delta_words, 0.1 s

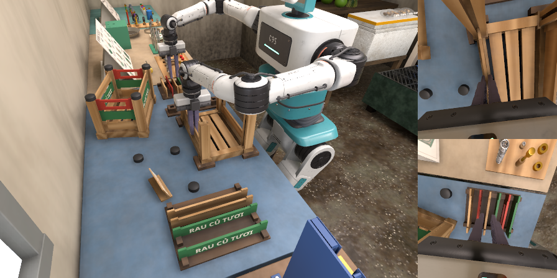R -185 578 1230, 0 100 0, 94 0 34, 20. L -64 617 802, 0 100 0, 94 0 33, 6. Base. Camera 667, 0 64 77, 100 1 0

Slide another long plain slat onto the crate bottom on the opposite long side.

R right 0 tipaway 0 L right 0 tipaway 0 open 14 B500500500
